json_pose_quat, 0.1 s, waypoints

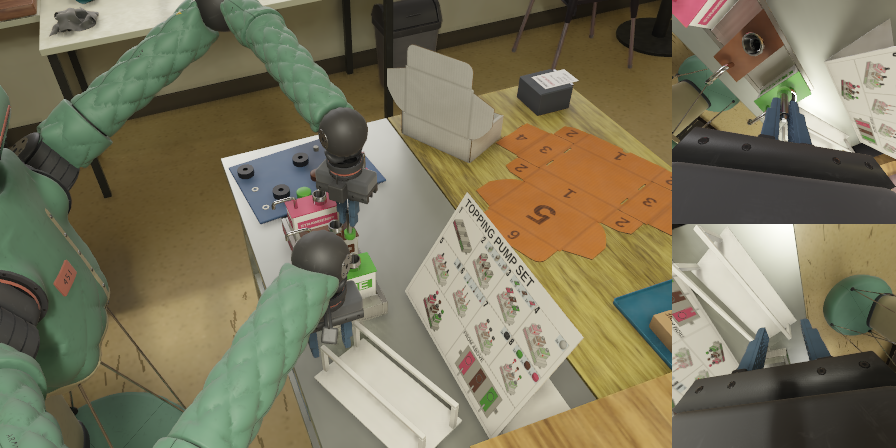R 639 -302 201, 0 0 -100, -99 -17 0, 46. L 721 -21 227, 0 0 -100, 79 -61 0, 12. Camera 597 -959 1082, 8 73 -68, 99 -16 -6
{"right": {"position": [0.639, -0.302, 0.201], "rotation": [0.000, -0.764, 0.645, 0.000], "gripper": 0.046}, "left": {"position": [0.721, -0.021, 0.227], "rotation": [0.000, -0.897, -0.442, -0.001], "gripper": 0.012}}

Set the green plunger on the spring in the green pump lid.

{"right": {"position": [0.639, -0.301, 0.201], "rotation": [0.001, -0.764, 0.646, 0.002]}, "left": {"position": [0.719, -0.050, 0.204], "gripper": 0.008}}
